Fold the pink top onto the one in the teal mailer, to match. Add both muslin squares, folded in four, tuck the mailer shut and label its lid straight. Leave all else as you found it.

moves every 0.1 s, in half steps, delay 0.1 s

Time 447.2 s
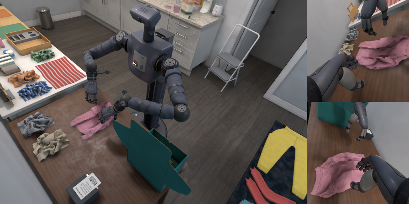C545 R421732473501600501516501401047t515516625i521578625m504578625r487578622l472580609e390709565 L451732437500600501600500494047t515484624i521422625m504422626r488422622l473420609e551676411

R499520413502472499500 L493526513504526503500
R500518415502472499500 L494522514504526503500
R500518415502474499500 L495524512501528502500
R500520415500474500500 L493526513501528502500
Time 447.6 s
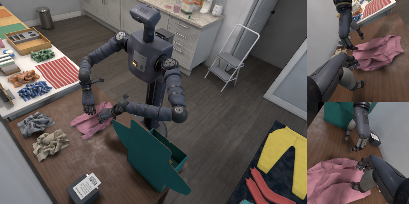C545 R421736454501600504537503407047t515516625i521578625m504578625r487578622l472580609e393708546 L450738439499600503596502474047t515484624i521422625m504422626r488422622l473420609e549678411

R500522415500474500500 L493526513503528501500e479506499
R501524417502474499500 L493526513504528503500
R502530423500474500500 L491530513502528504500
R503540431501476502500 L489536514502528504500
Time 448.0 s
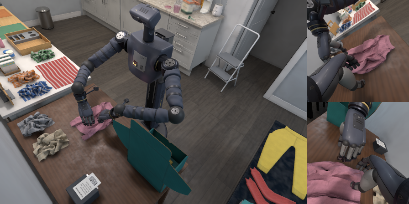C545 R421741436501600505554504416047t515516625i521578625m504578625r487578622l472580609e400705528 L448744442498600505589504454047t515484624i521422625m504422626r488422622l473420609e544681411

R504546437501478502500 L489540514504530503500
R504546442501480502500 L490540512502528504500
R502538463499488503500 L493532508502518504500
R501530488499496503500 L497526504
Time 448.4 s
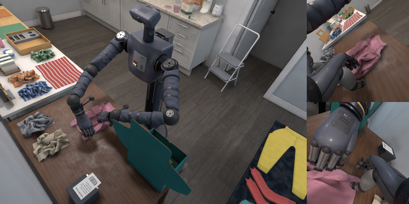C545 R422751423500600507567505426047t515516625i521578625m504578625r487578622l472580609e411701513 L446752445497600507577507437047t515484624i521422625m504422626r488422622l473420609e539687412

R499528503 L501522502
R499526503 L501522502
R498526501 L500522500
R500526500 L500522500
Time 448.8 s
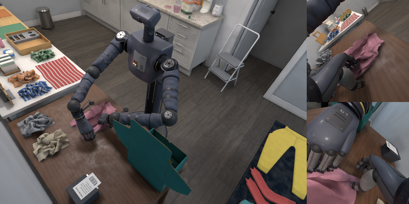C545 R422756422499600506568505427047t515516625i521578625m504578625r487578622l472580609e412702513 L446757445497600508576507436047t515484624i521422625m504422626r488422622l473420609e539690413

R500516500 L500514500
hold
hold
R498502501 Lm500499500
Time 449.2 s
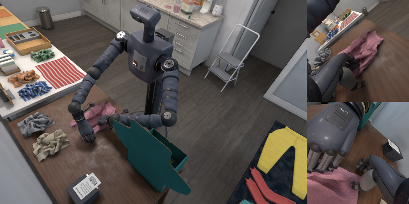C545 R422759422499600506568505427047t515516625i521578625m504578625r487578622l472580609e414703512 L445760445496600508576508436047t515484624i521422625m504423625r488422622l473420609e539691414

L501502497499500498500
hold
L500502500
Rt499500499
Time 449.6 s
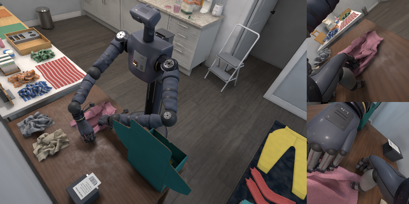C545 R422760422499600506568505427047t515516625i521578625m504578625r487578622l472580609e414703512 L446760445497600507576507436047t515484624i521422625m504422625r488422622l473420609e539691414

R500502500 L500504500
R500504500
R500504500 L500506500m499500501
R500504500
R500506500 L500508500r500499500
Rt500501501
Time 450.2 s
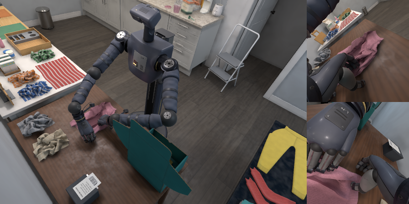C545 R422760422499600506568505426047t515516624i521578625m504578625r487578622l472580609e414703512 L445760445497600507576507436047t515485624i521422625m504423625r488422622l473420609e538691414

hold
Rm500500501
Rt501501500 Lt500499500m500499501
Lr500500499
Rt501505500i500496500m500496500r500495500l500495500 Lt500495500i500504500m500504500r500504500l500503500
R498506501t500505500i500495500m500495500 Li500505500m500505500r500505500l500504500
R496506502t500505500i500495500m500495500r500495500l500495500 L498508501t500495500i500505500m500505500l500504500
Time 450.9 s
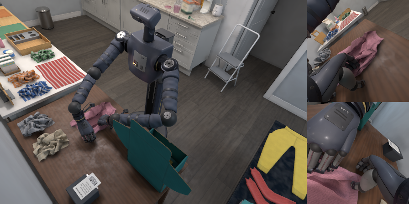C545 R422760422499600506568505427042t515518625i521575626m504575625r487575622l472576609e414703512 L445760445497600507576507436043t515483624i521425625m504425625r488425622l473422609e538691414

R496506502t500505500i500495500m500495500r500494500l500495500 Lt500495500i500505500m500505500r500505500l500504500
R496506502t500505500i500495500m500495500r500494500l500495500 L498508501i500505500m500505500r500505500l500504500
R496506502t500505500i500495500m500495500r500494500l500495500 Lt500495500i500505500r500505500l500504500
Rt500505500i500494500m500495500r500494500l500495500 L498508501t500495500i500505500m500504500r500505500l500504500
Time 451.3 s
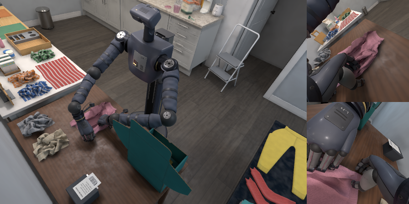C545 R422760423498600506568506427034t515520625i521569626m504569625r487569622l472571609e413703513 L445760446497600507576507436036t515481625i521430625m504429625r488430622l473426609e538691414

R498506501t500506500i500494500m500495500r500494500l500495500 Lt500494500i500505500m500504501r500505500l500505500
R496506502t500506500i500494500m500495500r500494500l500495500 L498508501t500494500i500505500m500504501r500505500l500505500
R496506502t500507500i500494500m500495500r500494500l500495500 L498508501t500494499i500505500m500504500r500505500l500505500
Rt500508499i500494500m500495500r500494500l500495500 L500508500t500494500i500505500m500505500r500505500l500505500
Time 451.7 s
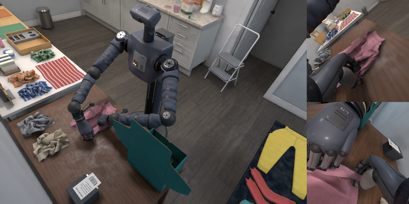C545 R421760423498600506568506426022t515525625i521561626m504562625r487561622l472564609e413703513 L444760446496600507576507436024t516474625i521437625m504434625r488436622l472433609e537691414

R498506501t500508499i500494500m500495500r500494500l500495500 L500508500t499495500i500505500r500505500l500506500
Rt500508499i500494500m500495500r500494499l500495500 L500506500t499496500i500506500m500504501r500505500l500506500
R498506501i500494500m500495500r500494499l500495500 L500508500t500495500i500506500m500504501r500505500l500506500
R498508501t500506500i500493500m500495500r500494500l501495500 L500510500t500495500i500506500m500504501r500505500l500506500
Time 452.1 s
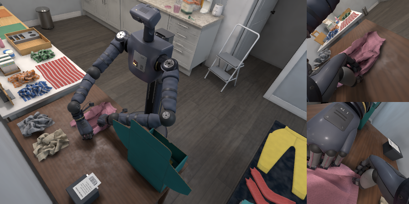C545 R421760424498600506567506426010t515531625i521554626m504556625r487553621l472558609e413703514 L443760447496600507576508436013t515469625i521443626m504439625r488442622l472440609e537692414

R498508501t500506500i500493499m500495500r500495500l501495500 L500510500t500495500i500507499m500504500r500505500l500506500
R498508501t500507500i500494498m500495500r500496500l500495500 L500510500t500494500i500507499m500504500r500506500l500506500
R498508501t500501500m500494500l500495500 Lt500494500i500507499m500504501r500506500l500506500
Rt500505499i500499500m500499500l500496500 L502510499t500494500i500506499m500504501r500506500l500505500
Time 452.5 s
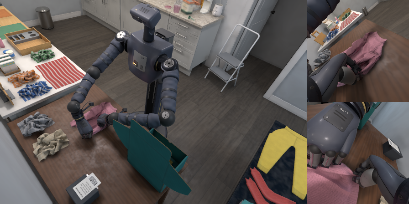C545 R420760424499600506568506426001t515533625i521549625m504550626r487548622l472552609e412703514 L443760447496600507576508436003t515464625i521448626m504444625r487449622l472448610e536692414

Rt501521493i499491496m500496497 Lt500492499m500504500
Rt504535484i498483492m501493495 Lt501488497i499507498m500501500r500503499
Rt506544475i497477488m501489494 Lt503472488i498516493m500505497
Lt506459477i497524488m501509495
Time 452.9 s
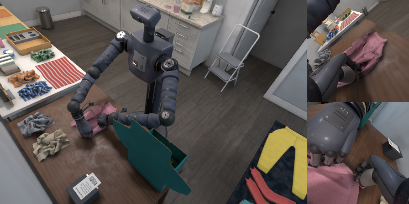C545 R420760424499600506568506426000t515537625i521550625m504548624r487547622l472549609e412704514 L443760448496600507576508436001t514463626i521449626m504446625r487452622l472451610e536692414

Lt507454473i498527486m501511495
Rt506542476i497475487
hold
R498500501499500498500 L504502498
R498492501496498496500 L504490496498500496500
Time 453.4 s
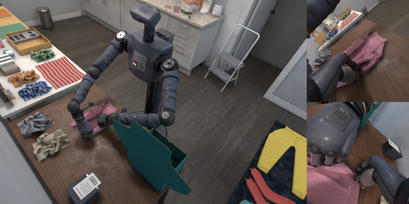C545 R420760424499600506568505426000t515538624i522549625m504548624r487547622l472549609e412704514 L443760447496600507576507436000t514461625i521448626m505448624r487453622l472451610e536692414

R497486499495498494500m501490494 L506480495497500495500
R498480501495500494500t506542476 L504474496497500495500
R496476504492500493500 L499470503495500494500
R489474510490500489500 L489466510493500490500
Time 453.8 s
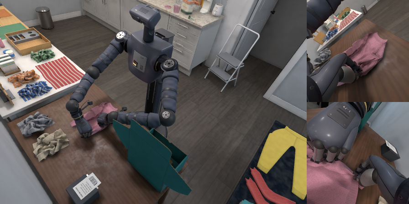C545 R420756424503600502568500427000t515539624i522550625m502547624r487547622l472549609e410705517 L444756446500600505577503436000t513460625i521448626m505448624r487453621l472451610e536688413

R485474514487500488500 L483468515492500488500
R483474515487500487500 L481468516490500489500
R481480516487500487500 L479476520490500489500
R480494519487500487500 L475490522489500488500
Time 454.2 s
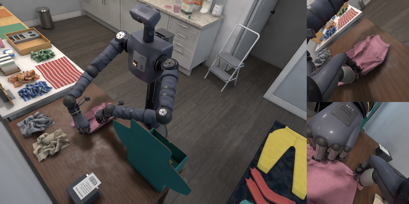C545 R417751427512599493568487428000t514539624i522550625m502547624r487547622l472549609e406707523 L441748449508600498577493436000t513461625i521448626m505448624r487453621l472451610e528683412

R479504520486500485500 L472500525488500486500e436484510
R477506521484500486500 L469504527488500486500e433484514
R479508520485500488500 L471508526488500486500e437488516
R480514519487500488500 L474516524489502488500e446498518
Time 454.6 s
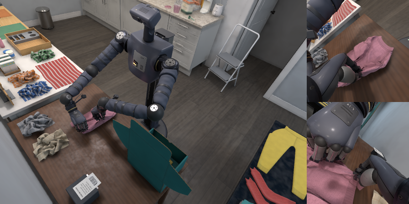C545 R413751430522596481565472430000t514539624i522550625m502547624r487547622l472549609e405712530 L435749454518598490575480437000t513461625i521448626m505448624r487453621l472451610e514680415

R484518517489500488500 L477518521491502491500e447498520
R483518515489500488500 L477522521491500491500e453504522
R488514511491500491500 L483516515494500492500e464504518
hold
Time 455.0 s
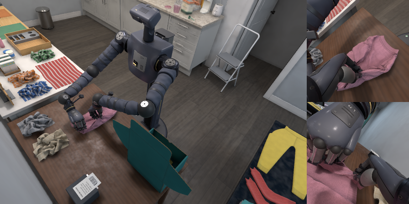C545 R409754434530592473562460433000t514539624i522550625m502547624r487547622l472549609e406715533 L430753459526595483573470438000t513461625i521448626m505448624r487453621l472451610e504681419

R501502502 L499500503
hold
hold
hold
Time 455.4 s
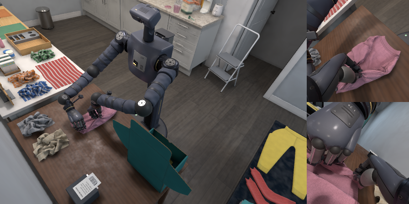C545 R409755434531591472562459433000t514539624i522550625m502547624r487547622l472549609e406715533 L430753459527595483572469438000t513461625i521448626m505448624r487453621l472451610e503681420

hold
R500502500 L498506501
R500506500 L497512504
R500508500 L494514505498500501500
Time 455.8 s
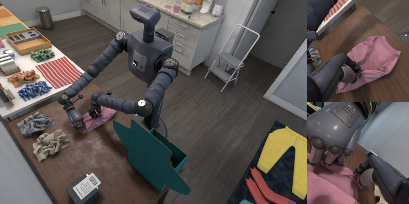C545 R409755434531591473562459433000t514539624i522550625m502547624r487547622l472549609e406715533 L430754459527595483572469438000t513461625i521448626m505448624r487453621l472451610e503681420

R500508500 L494514505
R500508500501500502500 L494514505
R500508500 L496512504
L497508504
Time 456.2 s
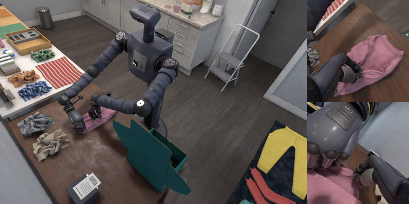C545 R409757434530591473562460433000t514539624i522550625m502547624r487547622l472549609e406716533 L428757460526595482573469439000t513461625i521448626m505448624r487453621l472451610e501683421

hold
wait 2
Rt506538479i497477488m502493496r500501500l500501500 Lt507460477i497525488m500508496r500499500l500499500
Rt503520491i499495497m501502499r500509501l498508501 L500500500501498502500t504478490i499510495m499498499r499491501l499493500
Rt501496499i500511500m501516501r499517501l499519501 Lt502504498i500491499m499487500r499483501l499482501
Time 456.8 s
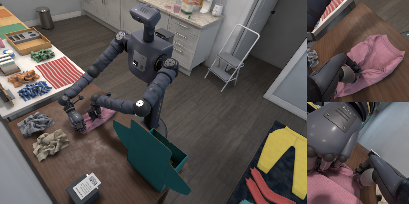C545 R409757434530591473562460433000t514539624i521550626m502547624r487548621l472550609e406716533 L428757461526595482573469439000t513461625i521448626m505448624r487452621l472450610e501683421

R501502502t501484501i500519500m501522503r499520500l500520500 Lt502516500i499483500m499486501r500481500l500480500
Rt501480502i499520500m502518501r501513500 Lt502520501i499482499m500485501r501488499l501487499
R500500500499500498500t500486501i499513499m501510500r501508499l501507499 Lm500492501r501492499l501493499
Rt500496500i500503499 Lt500505500i500496499l501496500
